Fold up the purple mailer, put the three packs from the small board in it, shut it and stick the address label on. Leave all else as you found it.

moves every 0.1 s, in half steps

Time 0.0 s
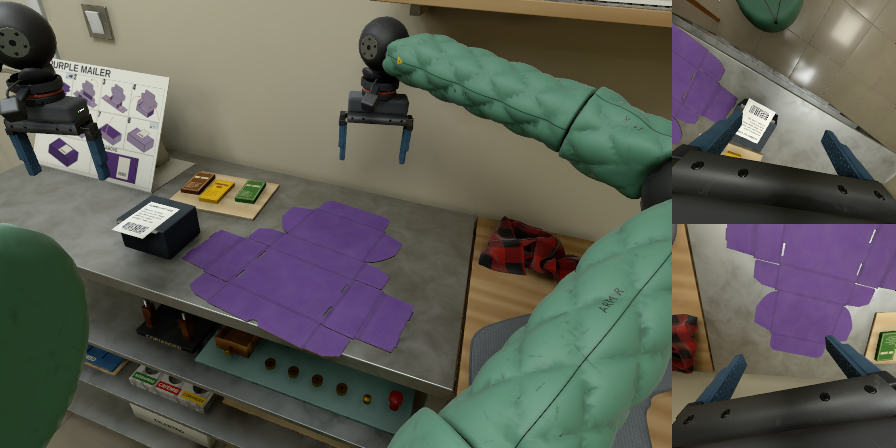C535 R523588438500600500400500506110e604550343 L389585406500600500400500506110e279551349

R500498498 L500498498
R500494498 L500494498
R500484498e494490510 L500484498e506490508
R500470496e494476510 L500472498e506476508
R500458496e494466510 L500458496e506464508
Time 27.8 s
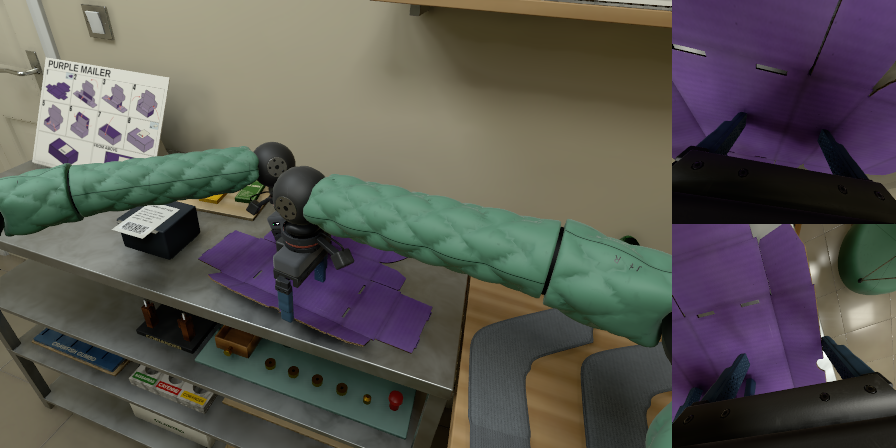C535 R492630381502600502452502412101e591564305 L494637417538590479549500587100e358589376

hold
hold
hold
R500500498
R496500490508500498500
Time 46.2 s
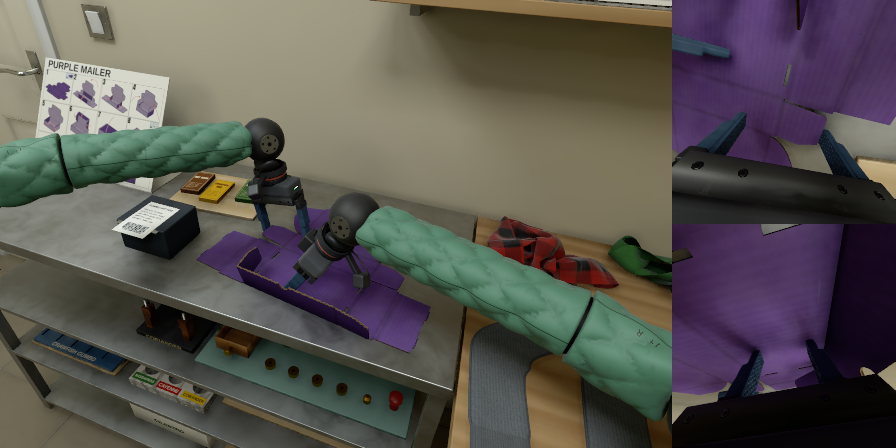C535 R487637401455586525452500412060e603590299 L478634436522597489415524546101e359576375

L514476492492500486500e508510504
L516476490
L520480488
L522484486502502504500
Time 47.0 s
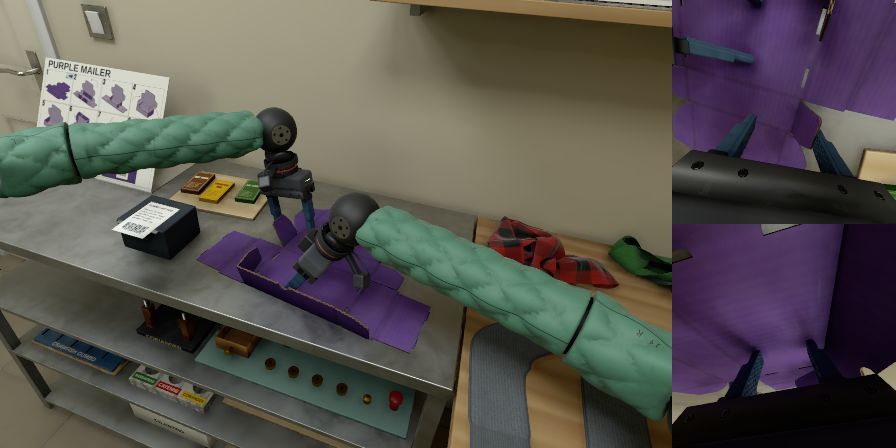C535 R487637401455586525452500412060e603590300 L483628434516598492413517547064e364571376

L490498504514500524460e538472503
L488500504512500520460
L492498502508500516475
hold
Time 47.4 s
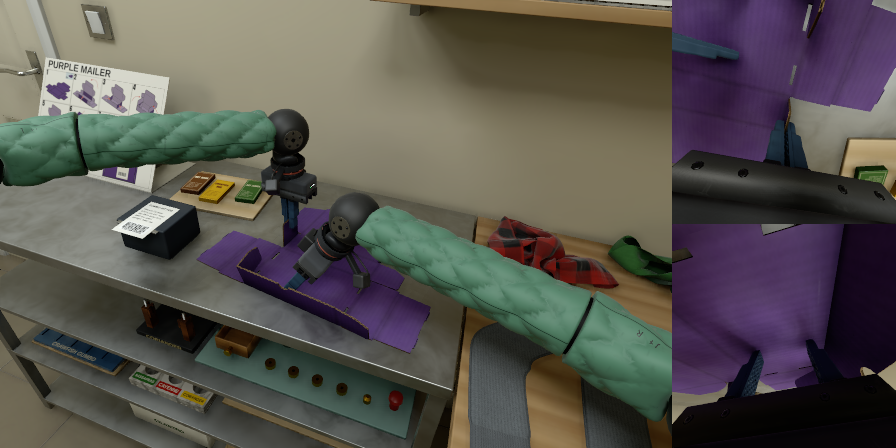C535 R487637401455586525452500412060e603590300 L481628435501600500412501548002e369565375

L502498498
hold
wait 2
L496494490500500500505
L492488480
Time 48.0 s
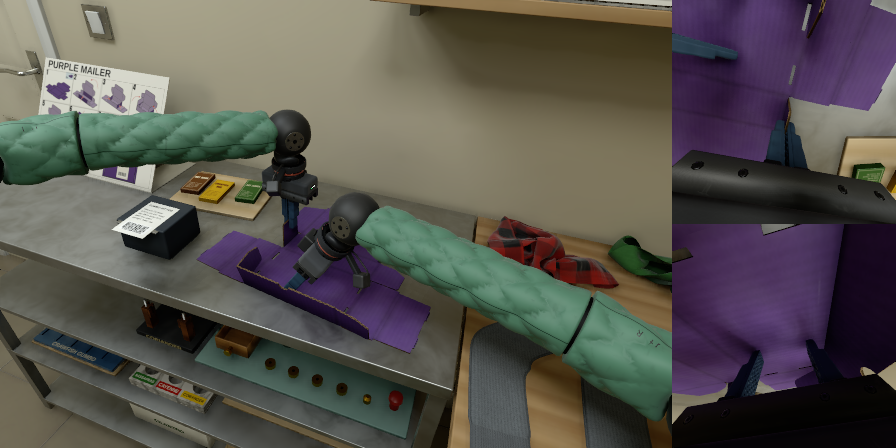C535 R487637401455586525452500412060e603590300 L481628435501600502412500548002e368565375

L487486470
L485486464496500502505
L483490462
L483494462
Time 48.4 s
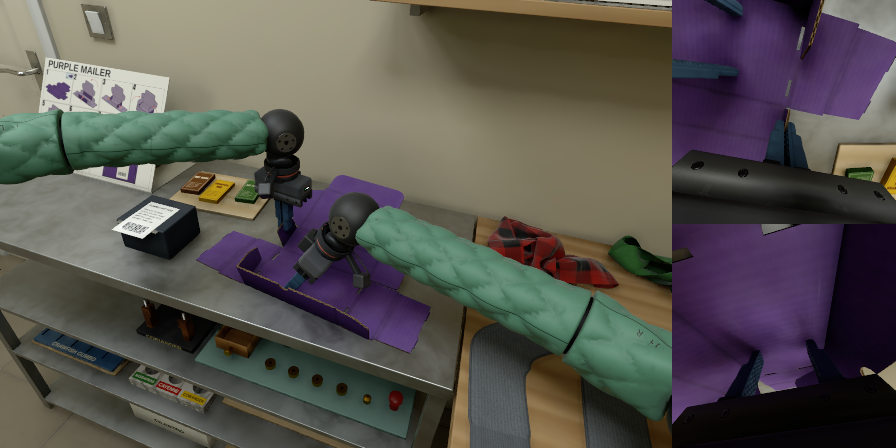C535 R487637401455586525452500412060e603590299 L478626429501600503412499547003e363564374

L483500462e490500498
L485504464e490502498
L485510464
L485514464
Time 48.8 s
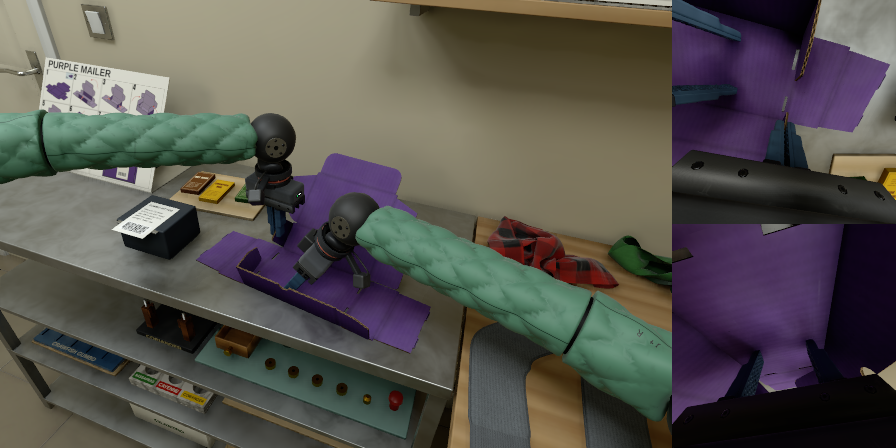C535 R487637401455586525453500412060e603590300 L475626423501600503412500547003e358563372

L485520466
L487524468
L489528474
L492530478
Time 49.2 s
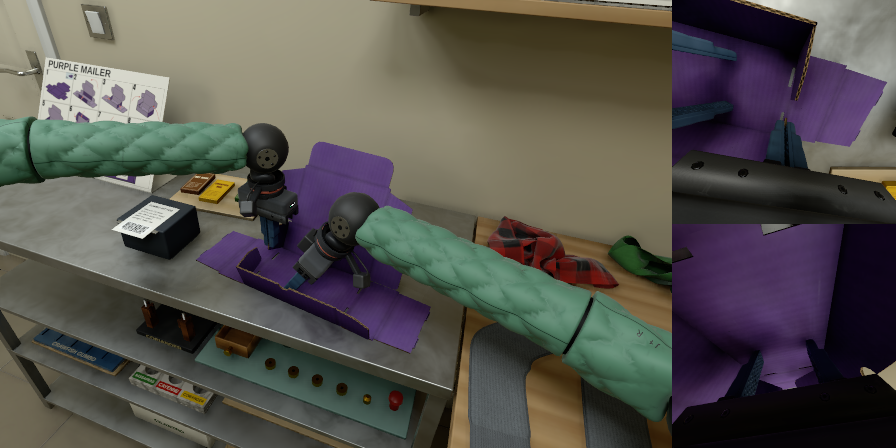C535 R487637401455586525453500412060e603590300 L472629418501600503412500547003e354564371

L494532482
L496536486
L496538490
L498536494e510514506
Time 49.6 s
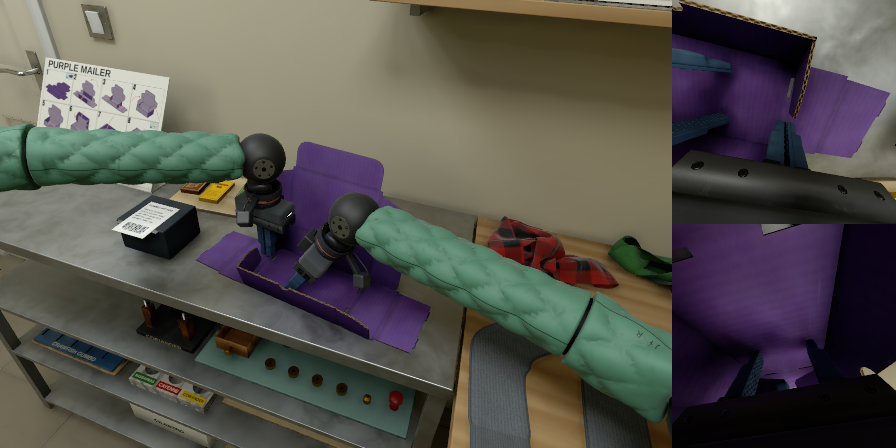C535 R487637401455586525453500412060e602590300 L470633415501600502412500547002e352566371

L500534498
L502530502
L502530502
L504528504
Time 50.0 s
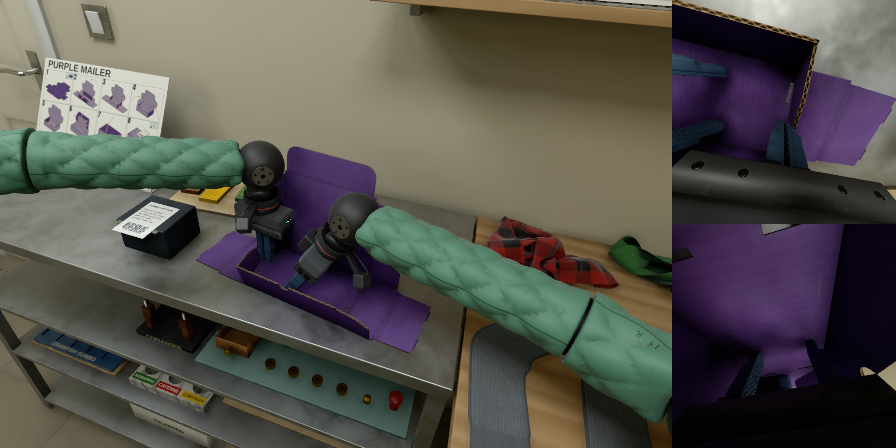C535 R487637401455586525452500412060e602590300 L470636415501600501412500547003e352567371

L504528504
L504528504
L504528504
L504530504
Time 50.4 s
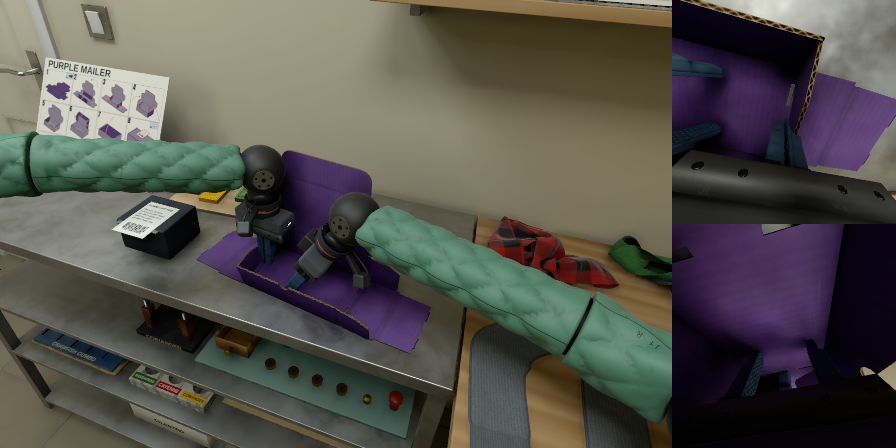C535 R487637401455586525452500412060e602590300 L470638415501600501412500547002e352568372

hold
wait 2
R504514496 L500528500498500502490
R506500494496498494500e496492504 L498530498
R512478490
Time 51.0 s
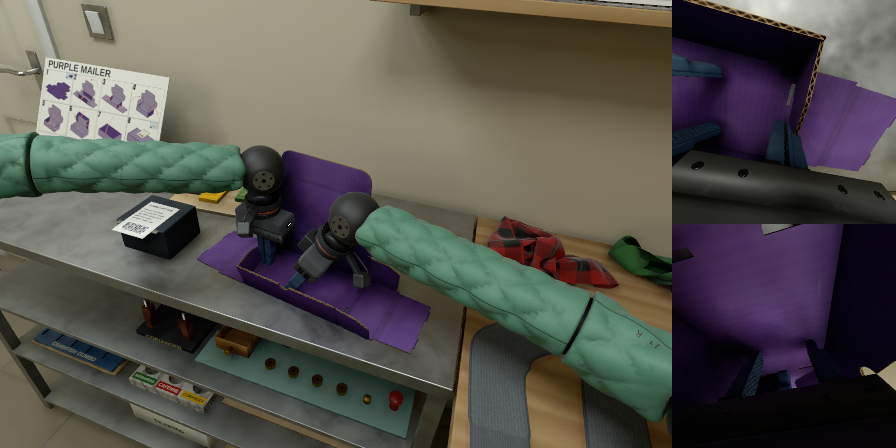C535 R487637401455586524452500412060e602590300 L470638415501600501412500547002e352568372

R516458488496500494500
R516450486496500492500e498464498 L498530498
R518450484496500490500
R526448477492500484500
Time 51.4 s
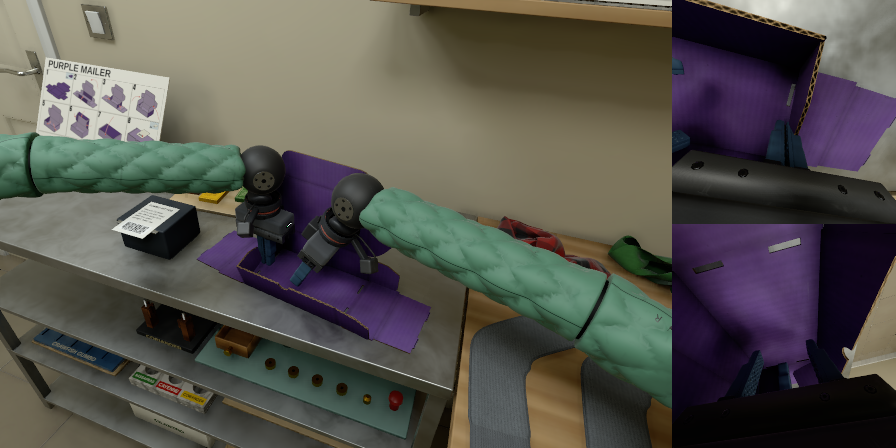C535 R491628398460589521452500412060e603582298 L470638415501600501412500547002e352569372

R537444469488500478500
R537450461487500474500
R531466457486500476503
R525478448488500482500e502462490
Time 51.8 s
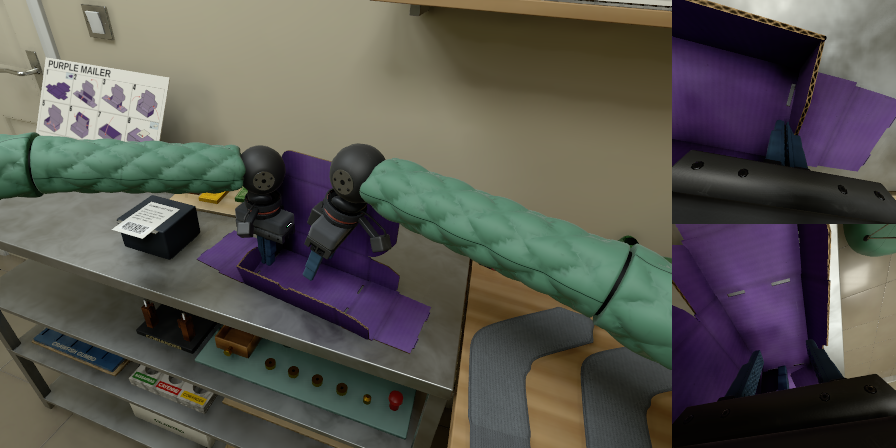C535 R498619391476596514452500412063e603571297 L470638415501600501412500547002e352569372

R523486436492500486500e514468478
R526494414492500484500
R526502396490500482505
R526504388488500482500
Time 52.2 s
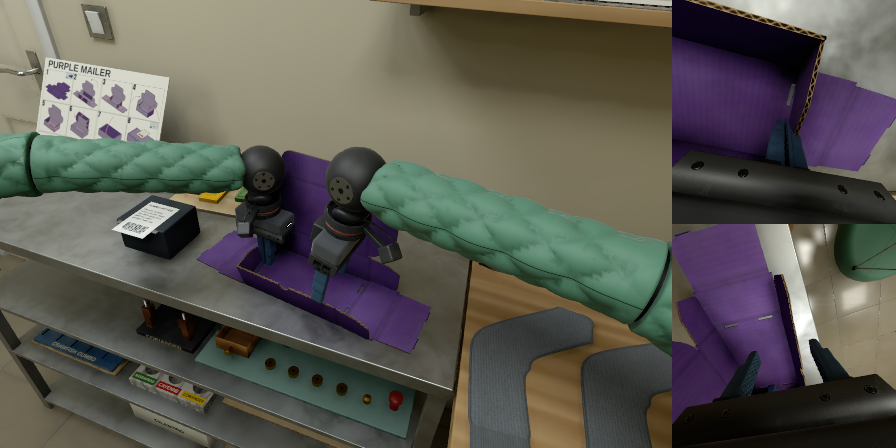C535 R503618374487599508452501412068e607564290 L470638415501600501412500547002e352568372

R524506390488500482500e525480464
R524510402490500484500e519482470
R520514420492500486500e514490478
R513532448494500492500e508510492
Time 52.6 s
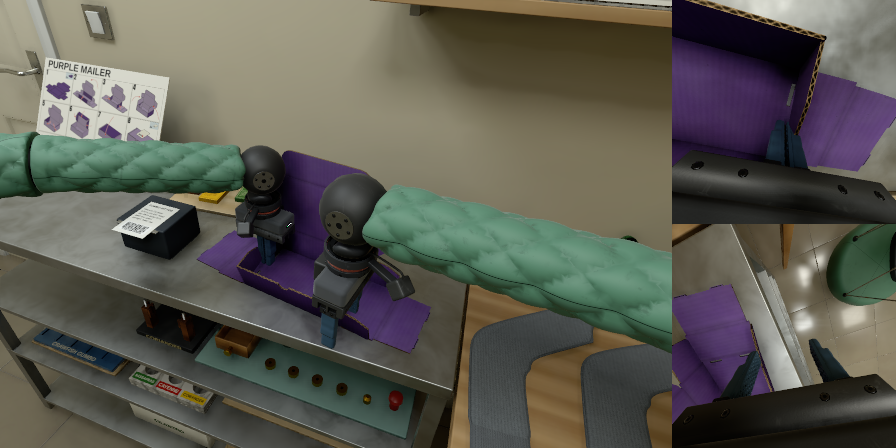C535 R507620354498600502452501412068e612560283 L470638415501600501412500547002e352568372

R506550476496500496503e504526504
R506556498e502534510
R508550510e502532510
R514530522
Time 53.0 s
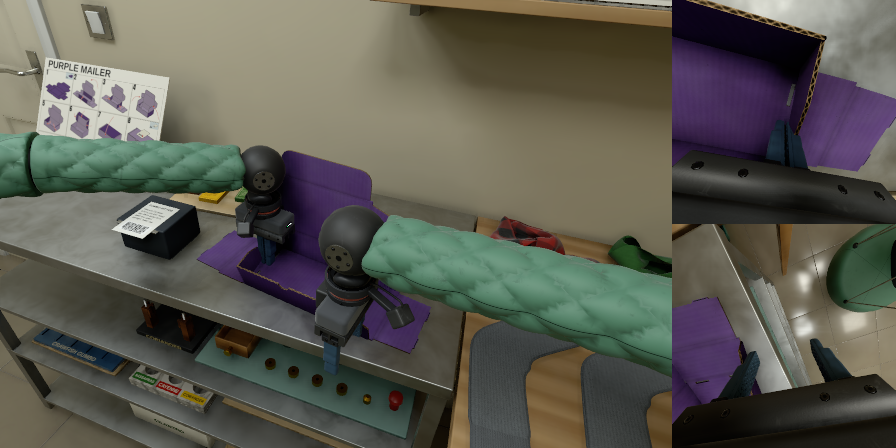C535 R509630352500600500452500412071e613564283 L470638415501600501412500547002e352568372

R519510532
R521500538
R519502540
R513502544
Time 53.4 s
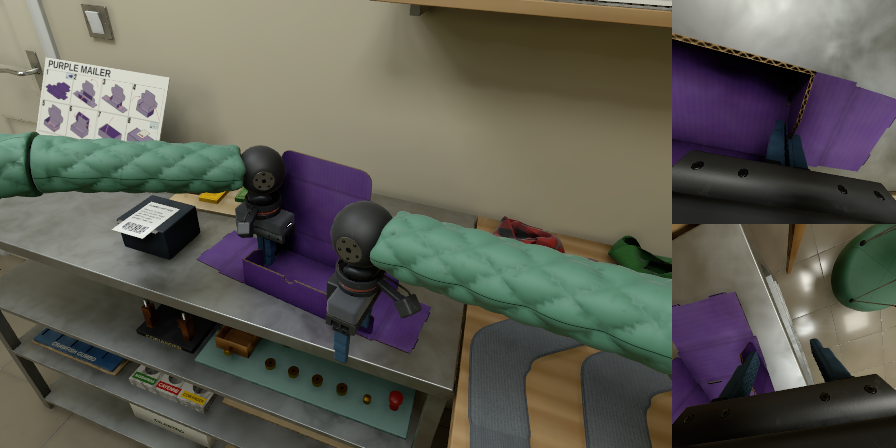C535 R513631360500600501452500412071e613566284 L470638415501600501412500547002e352568372

R505502544e482504524
R495502544
R485502542
R477502538
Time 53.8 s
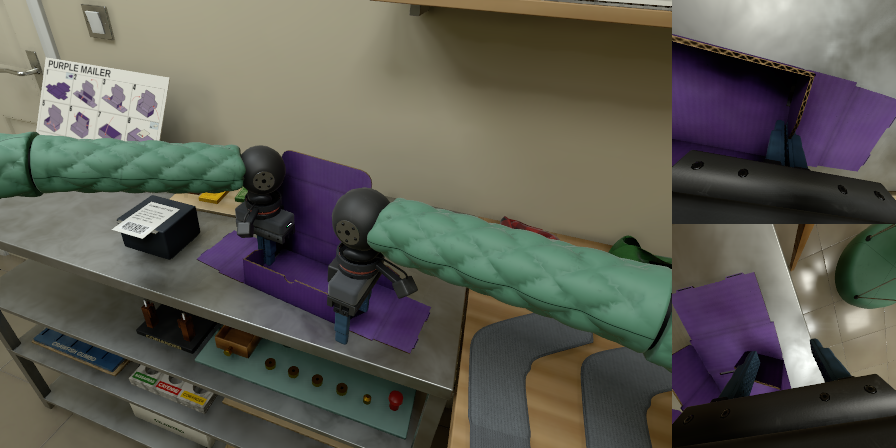C535 R512632369500600500452500412071e609566289 L470638415501600501412500547002e352568372

R469500533
R461498527
R458496521500500500486
R462498515e467498531
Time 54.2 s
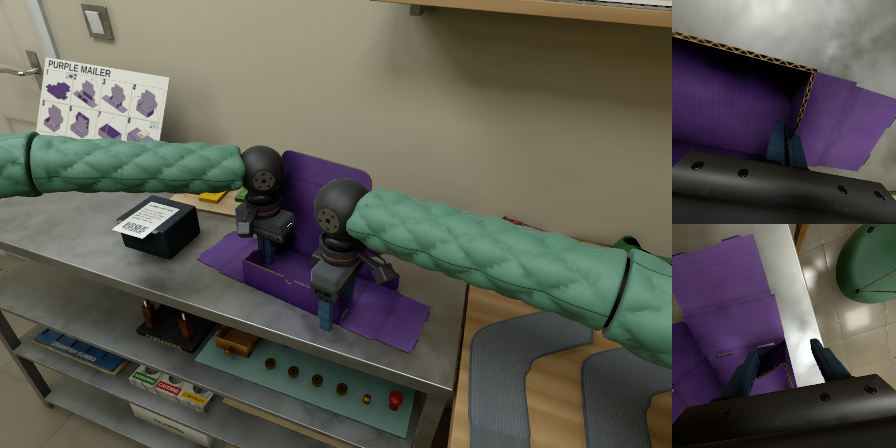C535 R505632375500600500452500412071e602567296 L470638415501600501412500547002e352568372

R470498513500498500460
R478498514500498500460
R488498512500500500460
R496498508502500502477
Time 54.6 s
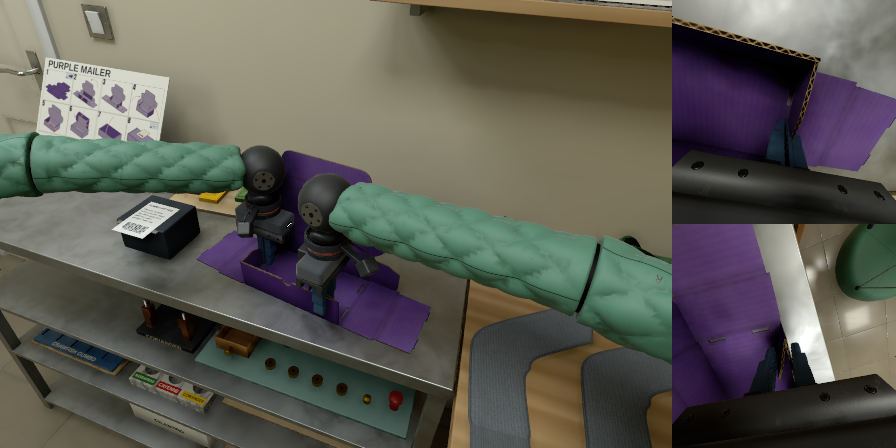C535 R500632378500600500453500412010e598566300 L470638415501600501412500547002e352568372

hold
hold
hold
hold
R500484504502500500500
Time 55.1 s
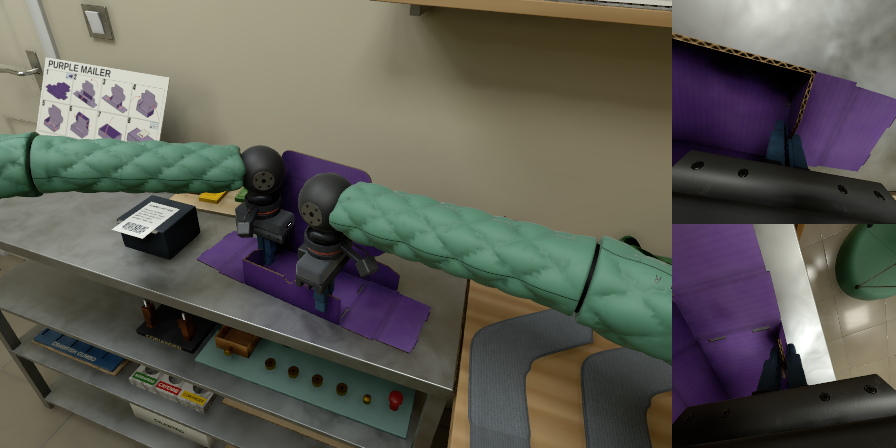C535 R500632378500600500453500412009e598566300 L470638415501600501412500547002e352568372

R500468504502500500506
R500454504
R502446502502500502511
R506448500
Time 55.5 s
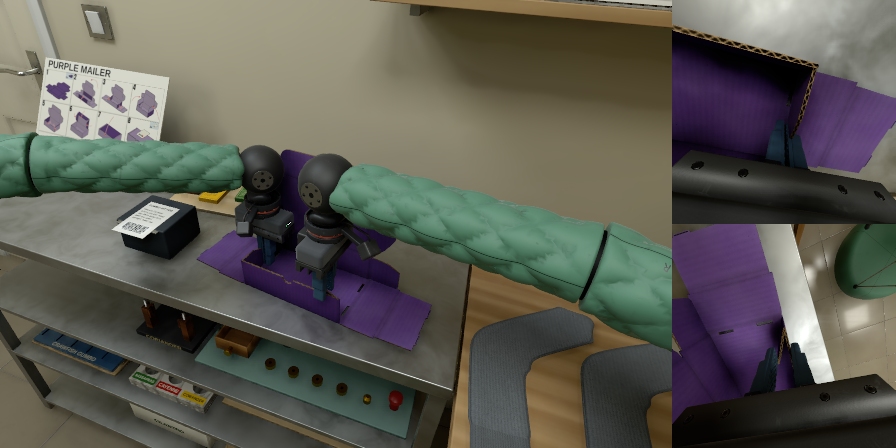C535 R500623379500600500452500412020e598563299 L470638415501600501412501547002e351569372

R510458500502500502497e502486494
R520470500504500506500
R534486499508500514491
R554498495514500524500
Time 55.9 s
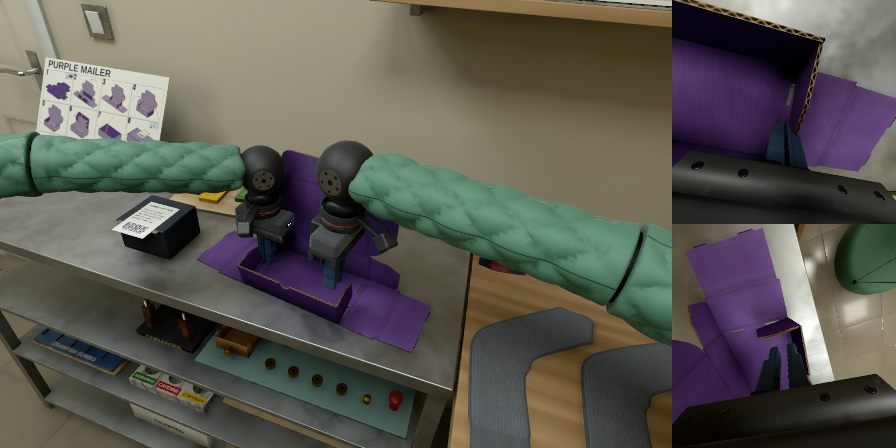C535 R505619379493600504452500412011e602562295 L470638415501600501412500547002e352568372

R568498493517500530496
R576498493517500532500e584558416
R576498493517500534495e578562413
R566500497515500530500e563558423
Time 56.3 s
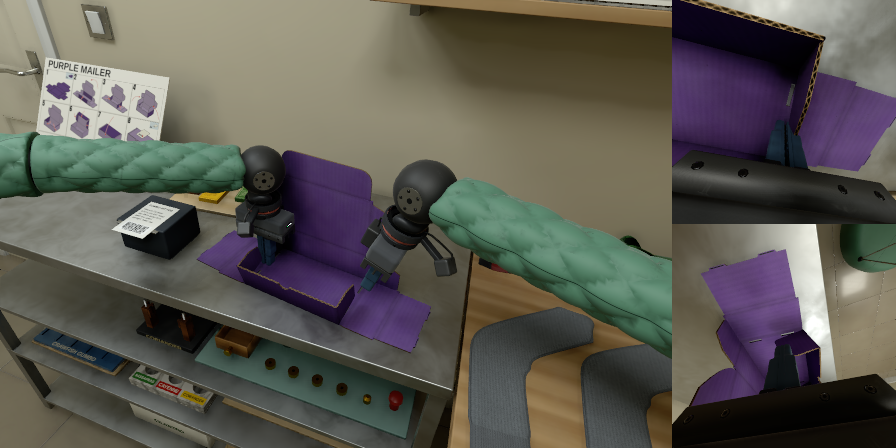C535 R521618378470594516452500412000e619573278 L470638415501600501412500547002e352568372

R558504503513500526500
R548512513510500520500
R548522521510500518500
R555536535510500520500
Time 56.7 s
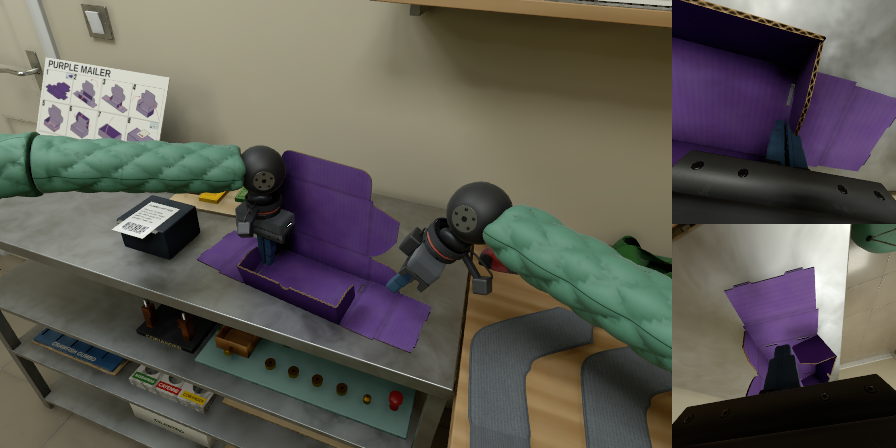C535 R531622381456587524452500412000e627583267 L470638415500600501412500547002e352568372

R565546547512500522500
R559544559510500516500e502556500
R547534563508500510500e492534518
R521520560504500506500
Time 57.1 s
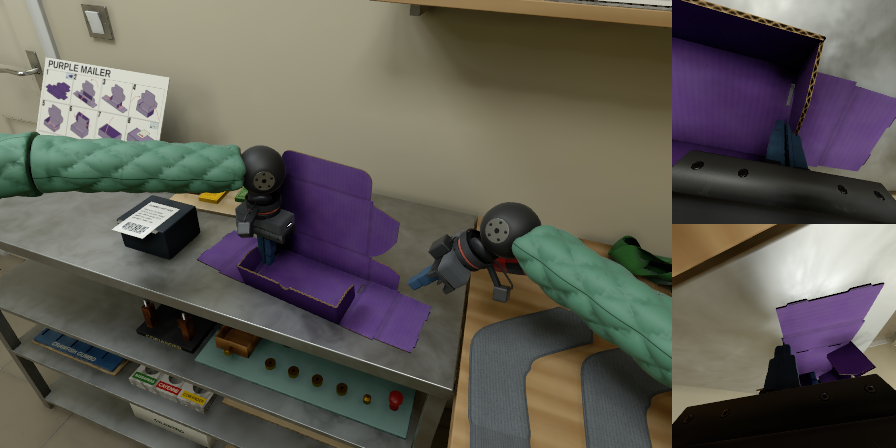C535 R543631393447580528453500412000e629593265 L470638415500600501412500547002e352568371

R501514554
R473508541
R456504525500502498500
R458502505500508498500
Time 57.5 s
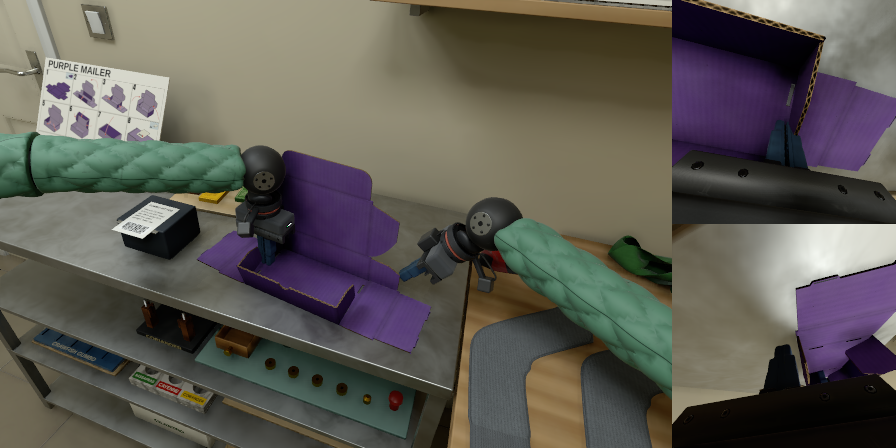C535 R538633401447580529452499412000e624595272 L470638415500600501412500547002e352568372

R468500493502512500500
R480498490502516500500
R486498488500516500500e502490498
R490498488500522500500e504486494
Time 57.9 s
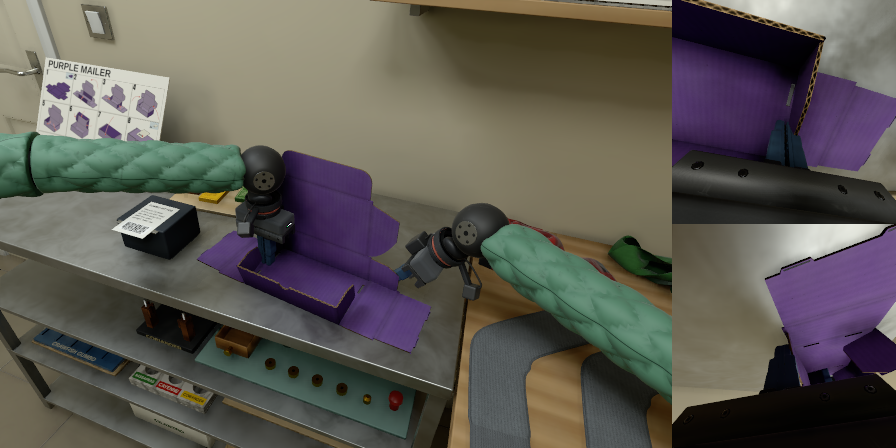C535 R534633399451580535442500418000e625593271 L470638415500600501412500547002e352568372

R492498488500528500500e504482492
R490498488500534500500 Le510518506
R490498488500536500500
R490498488500538500500
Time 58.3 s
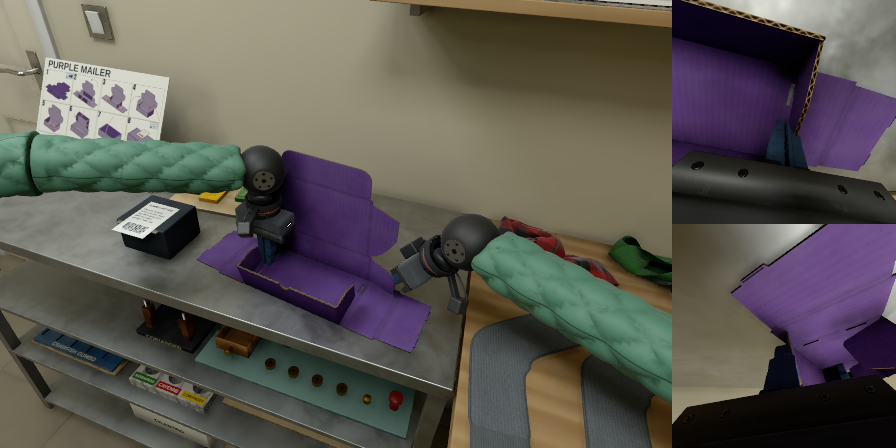C535 R532633397461580546424500435000e626588268 L470638415501600501412500547002e352568371

R490500486500540500500
R488498488498538500500
R488498488498538500500
R486498490498538500500
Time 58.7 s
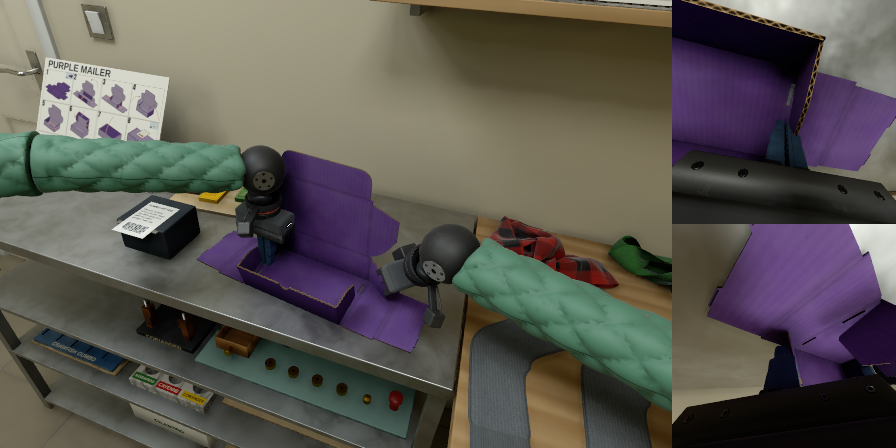C535 R530633394475580555409500459000e626584268 L470638415501600501412500547002e352568372

R486498492498538500500
R484498492498540500500
R484498492498540498500
R484498492498540498500e477490536
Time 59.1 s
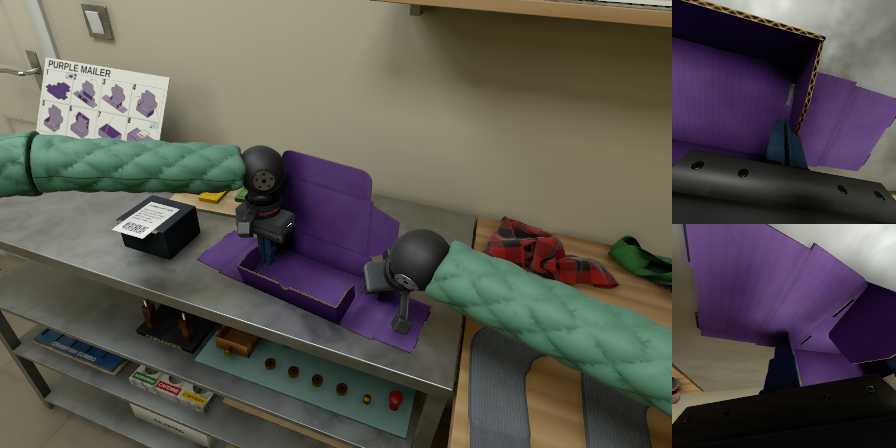C535 R528633393491581558401500486000e624582273 L470638415501600501412500547002e352568372

R484498494498538500500e473486537
R484498494498538500500
R484498496496540500500
R484496500496540500500
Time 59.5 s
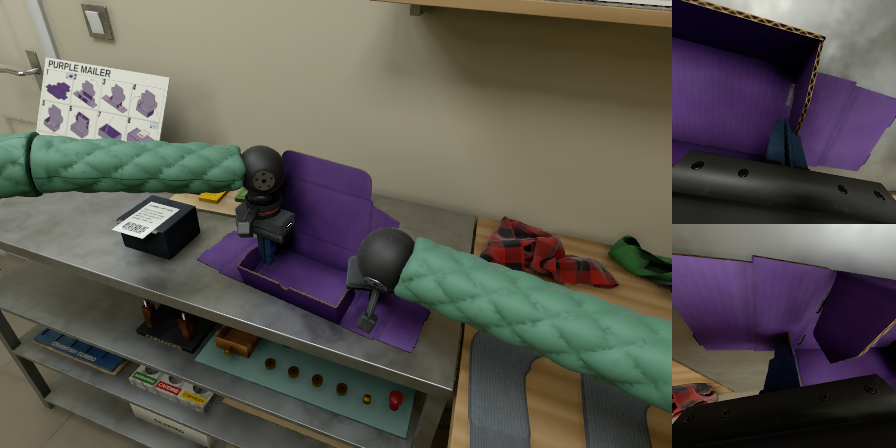C535 R525633392508582557401499514000e618579280 L470638415501600501412500547002e352568371

R484498500496538500500
R484498500496538500500
R484498498496538502500e465494543
R486498498498532502500
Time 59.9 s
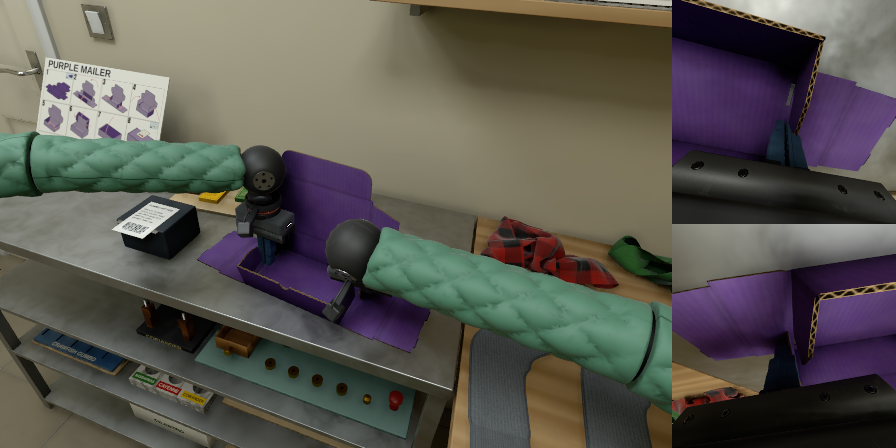C535 R522633392522584551408499540000e611578289 L470638415501600501412500547002e352568372

R488498500498524500500
R480498506494512502500
R468498513492504504500
R462498523492500506500
